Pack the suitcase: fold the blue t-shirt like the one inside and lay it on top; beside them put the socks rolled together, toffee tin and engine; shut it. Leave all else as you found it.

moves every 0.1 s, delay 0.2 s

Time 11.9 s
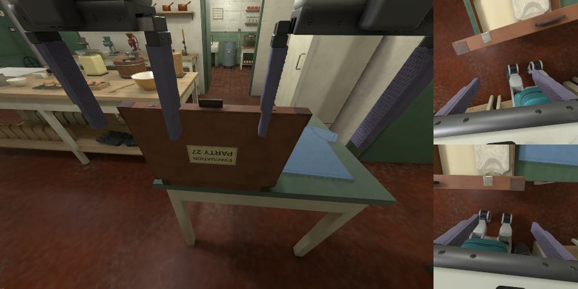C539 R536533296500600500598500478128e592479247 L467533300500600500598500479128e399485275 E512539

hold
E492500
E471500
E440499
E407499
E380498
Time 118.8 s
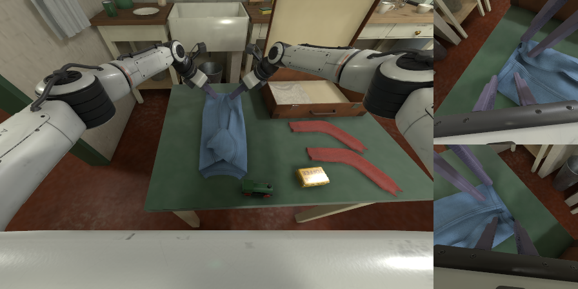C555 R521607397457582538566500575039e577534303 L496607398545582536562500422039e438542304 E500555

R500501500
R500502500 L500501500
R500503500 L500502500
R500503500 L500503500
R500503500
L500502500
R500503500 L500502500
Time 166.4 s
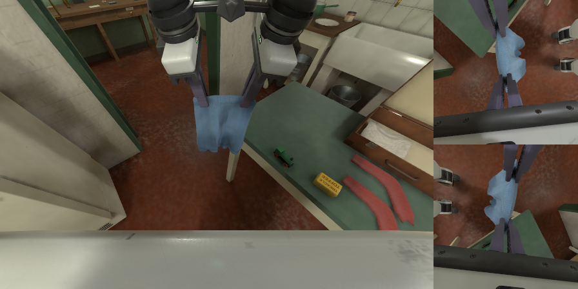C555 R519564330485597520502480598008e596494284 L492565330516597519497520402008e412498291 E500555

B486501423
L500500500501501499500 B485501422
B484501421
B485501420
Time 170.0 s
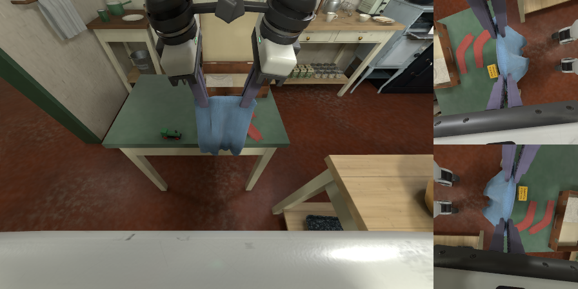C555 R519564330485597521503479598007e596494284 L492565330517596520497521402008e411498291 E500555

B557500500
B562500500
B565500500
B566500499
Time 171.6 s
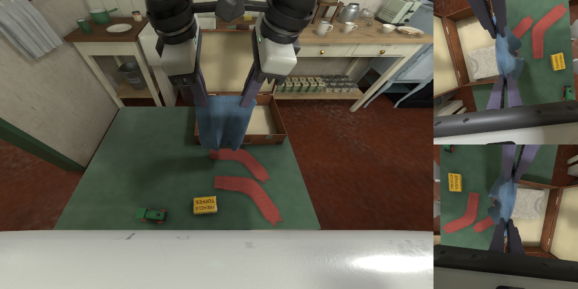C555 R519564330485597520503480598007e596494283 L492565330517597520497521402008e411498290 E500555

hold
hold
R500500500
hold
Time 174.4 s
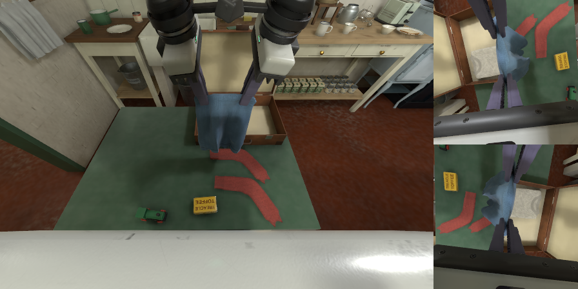C555 R519564334485596525503475597007e596494284 L492565335517596525497525403008e411499291 E500555

R499500519507500500500 L500500519507500500500
R500500520507500500500e498499501 L500499519507500500500
R500500521507500500500e498499501 L500499520507500500500
R500500521508499500500e498500501 L499500521507499500500
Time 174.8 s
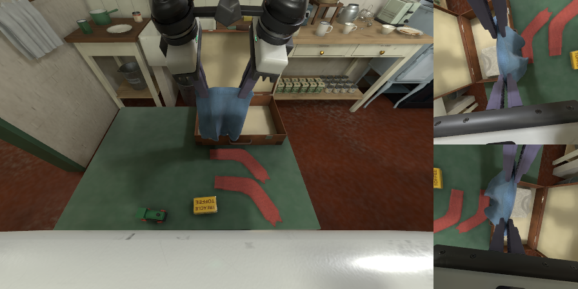C555 R518565343485593534502466594007e595495285 L492565343516593534498535406007e412500292 E500555

R500500521508499500500 L499500522507499500500
R499499522508500500500 L500499522508500500500e502499500
R499500522507500500500 L500499522508500500500e502499500
R500500522508500500500 L499499522508500500500e502501501
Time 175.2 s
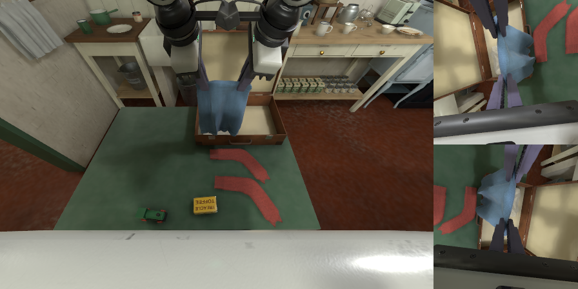C555 R518564352485589544501456590007e593495286 L492565353516589543499544410007e413500292 E500555

R500500524508500501500 L499500523508500500500e502502502
R500501523508500500500 L500502523508500500500
R500503523508500500500 L501503523507500499500
R500503523507500500500 L500503523507500499500
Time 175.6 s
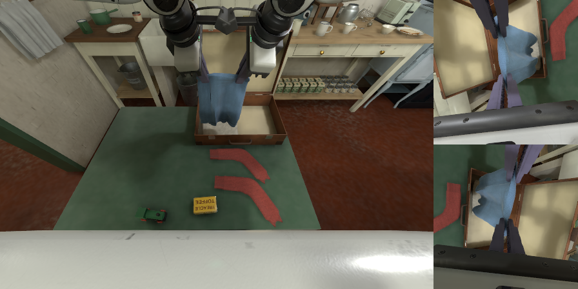C555 R518565362485583554501446584007e592497288 L491565363516583554499554416007e414501293 E500555

R500502523507500500500 L500502523508500500500
R500503523507500500500 L500503523508500500500
R500503523508500500500e495504504 L500502522507500500500
R501503522508500500500e495503504 L500502522507500500500
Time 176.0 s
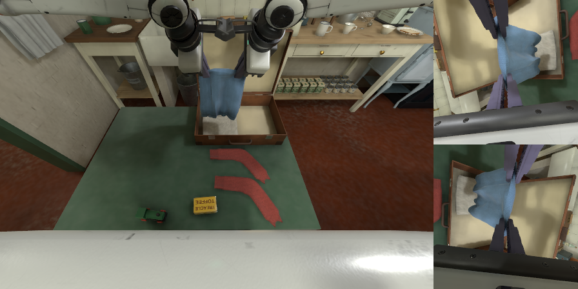C555 R518566372485577562501437578007e590500291 L492566373516577562499563422007e416504295 E500555

R500501521507500500500 L500502522507500500500
R501502521506500500500 L500502521507500500500
R500502521507500500500 L500503520507500500500e506506504
R500503520507500500500 L500503520507500500500e505505503
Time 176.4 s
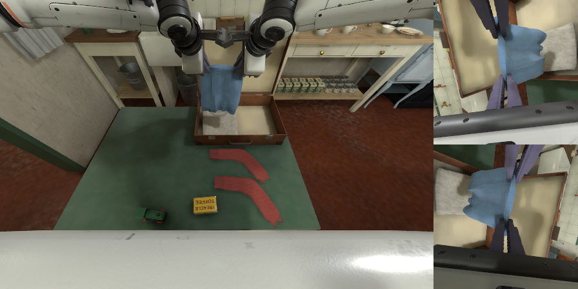C555 R518567382485570570500430571007e587503293 L492567383516570569499570429007e418507297 E500555

R500503518506500500500 L500503518506500500500e506506504
R501506516505500500500 L500506516505500500500
R500509514505500500500 L500510514504500500500
R500511513504500501500 L500511513504500499500
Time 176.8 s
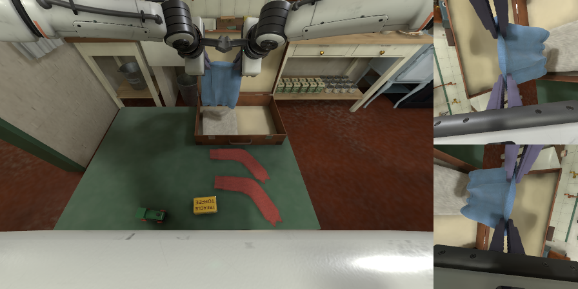C555 R518569391485564576500424564007e585506295 L492569391516564575499577436007e420510299 E500555

R500510513504500501500 L500510513504500499500
R500510512504500500500 L500510512504500500500
R500510511504500500500 L500510511504500500500
R500506507 L500506507503500500500
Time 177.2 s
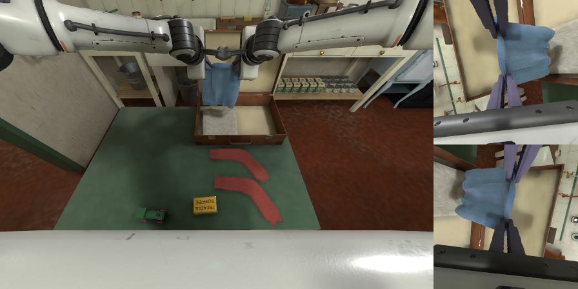C555 R518574397485559580501420559007e584511298 L492574398517559579499580441007e422515301 E500555

L500501502
hold
hold
hold
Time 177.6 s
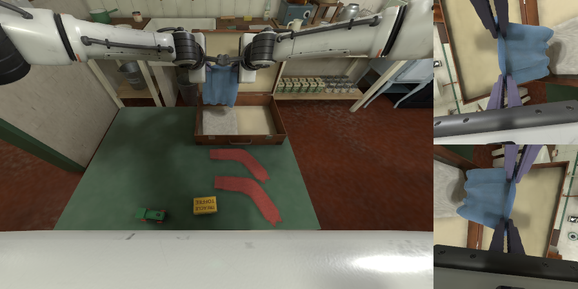C555 R518576399485557581501418558007e583513299 L492576399517557581499582443007e423517301 E500555

hold
hold
hold
hold
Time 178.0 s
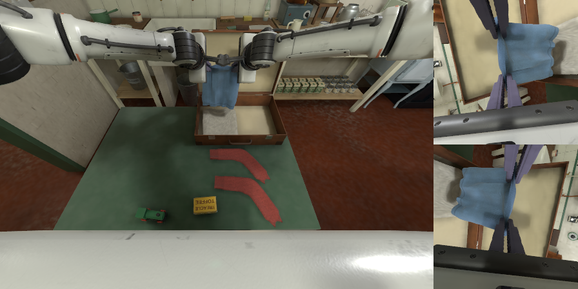C555 R518576399485557581501418558007e583513299 L492576399517557581499582442007e423517301 E500555

hold
hold
hold
hold
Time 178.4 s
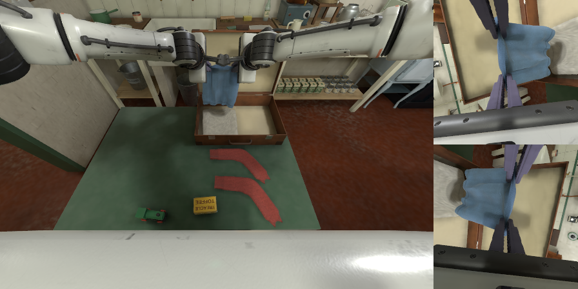C555 R518576399485557581501418558007e583513299 L492576399517557581499582443007e423517301 E500555

hold
hold
hold
R500504501 L500504501
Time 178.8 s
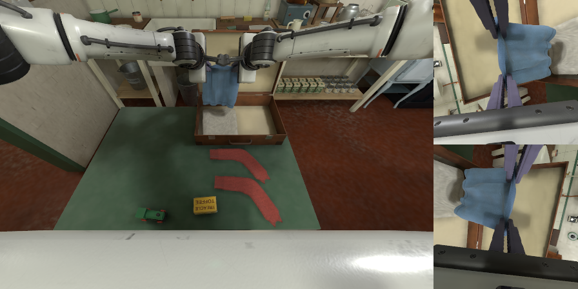C555 R518576399485557581501418558007e583513299 L492576399517557581499582443007e423517301 E500555

R500508502 L500508502
R500510502501500500500 L500511502
R500510502 L500510502
R500510502e496503502 L500510502
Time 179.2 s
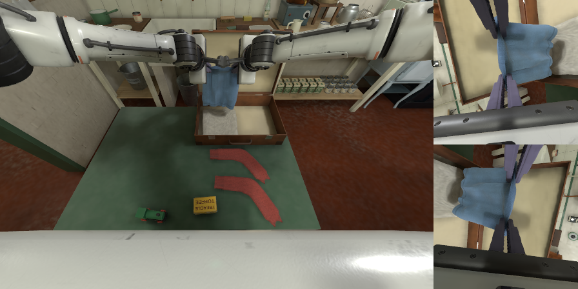C555 R519579400485557581501418557007e583515299 L492579400516557581499582442007e423519302 E500555

R500510502e496503502 L500510502
R500510502 L500510502
R501510503500500499500 L500510503
R501506506 L500507506500499500500
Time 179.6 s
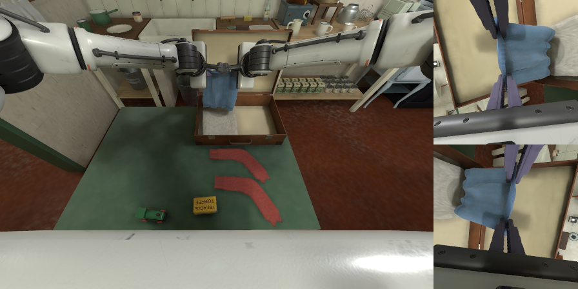C555 R519583400485556581501418557007e582518300 L492583401517557581499582443007e424522303 E500555

R500503509 L500504509
R500502511 L500502511e508500501
R500502512 L500501511501500500500
R500502512 L500500512
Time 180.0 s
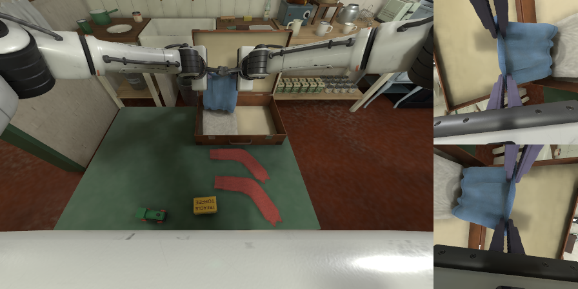C555 R519585404485557581500418557007e579520301 L492586404516557581500582442007e427524303 E500555

R500502512 L500502512
R500502513 L500502513
R501503512 L500503511
R500505506 L500506507
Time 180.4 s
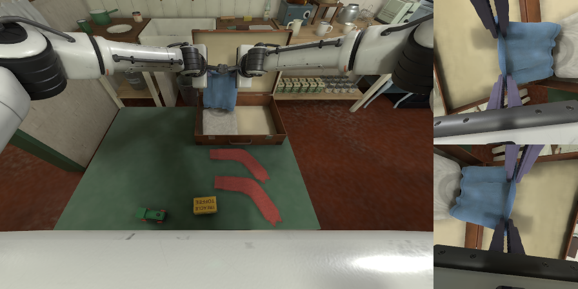C555 R519586409485557581500418557007e575522302 L492586409516557581500582443007e431526304 E500555

R500508501 L500509502
R500510497 L500510497
R500510495 L500510494
R501507492 L500507491
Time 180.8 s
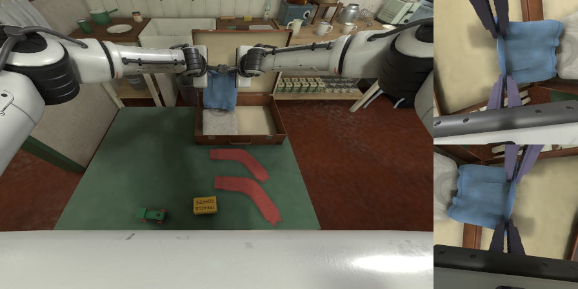C555 R519589411485557581500418557007e574525303 L492589411516557581500582443007e432528304 E500555

R500505488 L500505489
R500503487 L500503488
R500503487e506498499 L499503487
R500503488e506496498 L500503487
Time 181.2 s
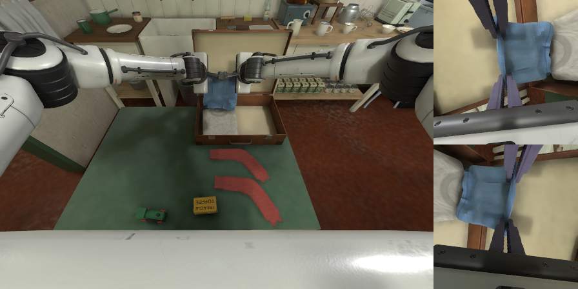C555 R519592407485557581500418557007e577525302 L492592407516556581500582443007e429529304 E500555

R500503488 L500503488
R500503488 L500503488e495496499
R500504488 L500503488
R500504489 L500503489
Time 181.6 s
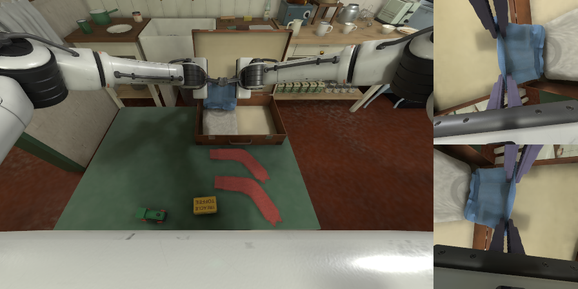C555 R519594401485556581500418557007e580524301 L492594401516556581500582443007e426528304 E500555

R500504489 L500504490
R500504490 L500505490
R500505490501500500500 L500506490
R500505491 L499506490
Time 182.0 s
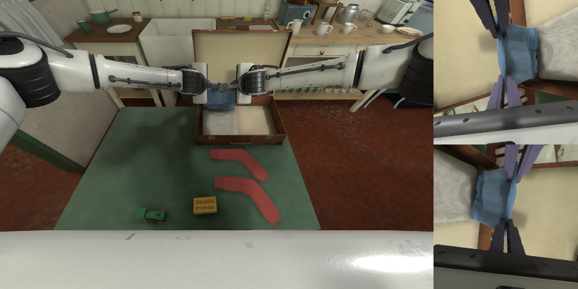C555 R519596396485557581500418557007e583525301 L492595397516556581500582443007e424528303 E500555

R500506491 L500505491
R500506491 L500505491501500500500
R500505491 L500505491
R500504491501500500500 L500505491
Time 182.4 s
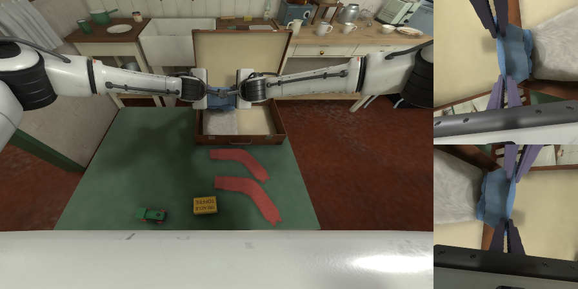C555 R519598392485556582500417556007e585527300 L492598392516556581500582443007e422530303 E500555

R500504491 L500505491
R500505491 L500505491
R500505493 L500504492501500500500
R500503495
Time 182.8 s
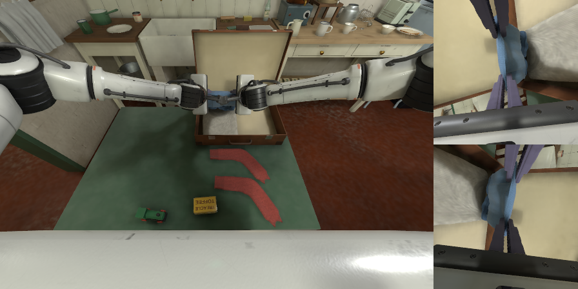C555 R519600388485555582500417556007e587528300 L492600388516556581500583444007e420531302 E500555

hold
L500500500
hold
hold
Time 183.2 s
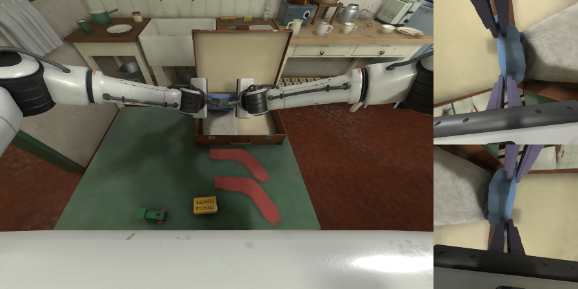C555 R519601386485555582500417556007e587529300 L492601387516555582500583444007e420532302 E500555

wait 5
R499503496501500500500e500501500 L500503495
R499506491e500501500 L500506491501501500500
R500507489501500501500e503504499 L500507489
R500507489e504507499 L500506489501500500500e498504500
R500508488501500500500 L500507489502500500500e498503499
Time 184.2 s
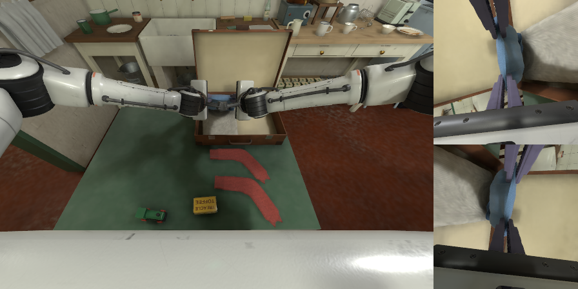C555 R518602384485554583500417555007e588529299 L492602384516555582499583445007e418533302 E500555

R500507488 L500508488
R500509488501500500500 L499509487501500500500
R500509487502500500500 L500509487501500500500
R500509487 L500508487
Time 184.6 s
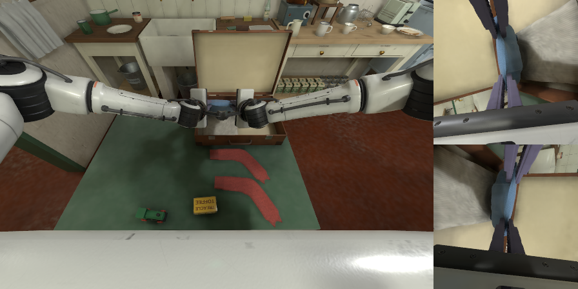C555 R518606379485553583500416554007e589533299 L492606379517553583500584446007e417536302 E500555

R499509487501500500500 L500508487502500500500
R500509487502500500500 L500510487
R500510487 L499510487502500500500
R500510488502500500500 L500510487
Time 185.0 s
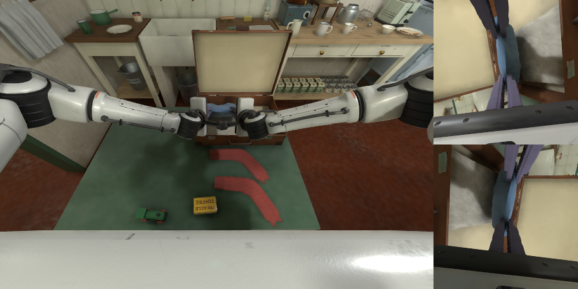C555 R518610373485552584500415552007e590537298 L492610373517552584500585448007e416540301 E500555

R500510488 L500510488501500500500
R500509489 L500510489501500500500
R500509489501500500500e498506500 L500509489501500500500e501506500
R500509489 L500509489501500500500e501505500
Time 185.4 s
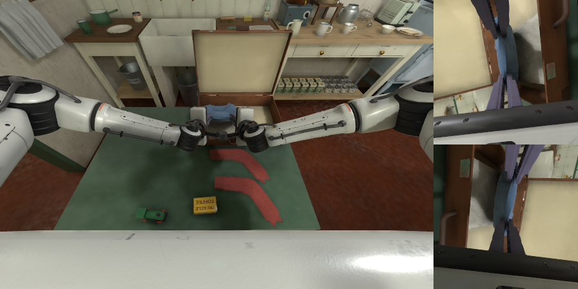C555 R518615367485550585500414551007e591541298 L492615367517550585500586449007e416544300 E500555

R499508490 L500508490
R500508490 L500508490
R500508490 L500507491
R500505495 L500505494
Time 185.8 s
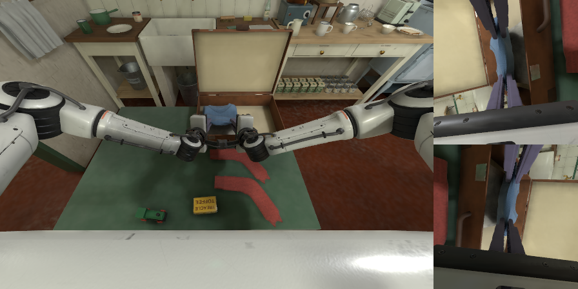C555 R518618363485549586500413550007e590544298 L491618363517549585500587450007e416546300 E500555

hold
R500500500
hold
hold
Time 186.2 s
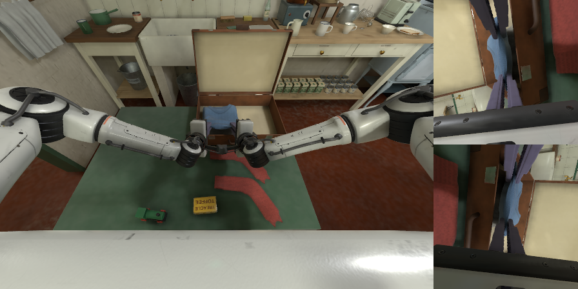C555 R518620361485549586500413550007e590545298 L491620361517550585500586450007e416547300 E500555

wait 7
L500499501
R500499501498500501504 L500499502498500500504
L500499502
R500498502498501500510 L500499502498500500510
R500499502497501500500 L500499501498500500500
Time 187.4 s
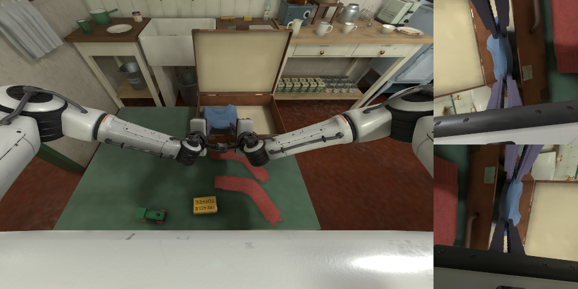C555 R518619361485551585501414552007e591544297 L492619361517551584500586448007e416546300 E500555

R500498502497500500508 L500498502498500500510
R501499501498500500500 L500499502498500500500
R501499501498500500500 L500499502498500500500
hold
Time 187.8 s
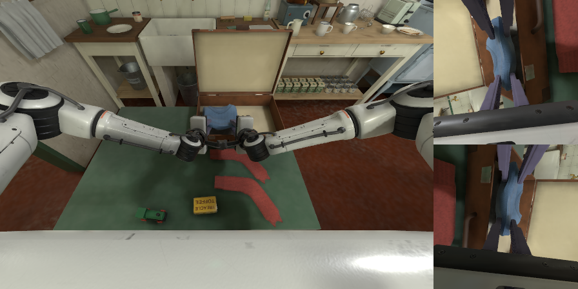C555 R518619362485554583501416555022e591542298 L491619362517554583500584445022e416544300 E500555

R500499500499500500500 L500499499499500500500
R500496495496500500500 L500496495495500501500
R500493491492500500500 L500493492491500501500
R500491489489500500500 L500491490489500500500
